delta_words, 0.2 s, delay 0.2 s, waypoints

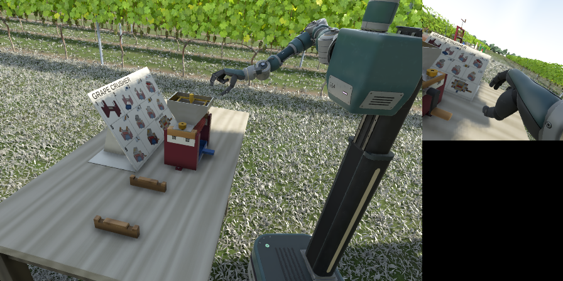R 62 348 1145, -59 79 -20, -81 -55 22, 50, tips 15 14 124, 23 79 126, 7 79 125, -10 40 66, -22 39 59. Base. Camera 1325, 4 48 88, 100 -8 0

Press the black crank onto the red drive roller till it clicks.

done
